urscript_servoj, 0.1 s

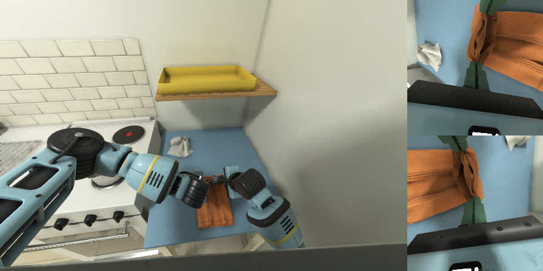R joints 17 11 -27 120 9 -86 -66, 431 -108 905, 56 22 -80, 81 8 58, 2. L joints 92 10 -117 109 36 -74 30, 420 -4 904, 58 -7 -81, -81 -6 -58, 2. Torso joints 514. Base. Head -3 40. Camera 102 -4 1449, 76 -4 -64, -5 -100 0
servoj([0.2963, 0.1989, -0.4725, 2.0962, 0.1495, -1.4980, -1.1480]) # right
rq_move(250) # right
servoj([1.6101, 0.1802, -2.0496, 1.9055, 0.6362, -1.2946, 0.5149]) # left
rq_move(249) # left
set_torso([0.514])
set_base([0.000, 0.000, 0.0000])
set_head([-0.0480, 0.7003])

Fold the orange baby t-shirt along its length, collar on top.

servoj([0.3192, 0.2031, -0.4589, 2.0664, 0.1692, -1.4879, -1.1562]) # right
rq_move(252) # right
servoj([1.6110, 0.1717, -2.0425, 1.8638, 0.6486, -1.2651, 0.4825]) # left
rq_move(251) # left
set_base([-0.009, 0.004, 0.0029])
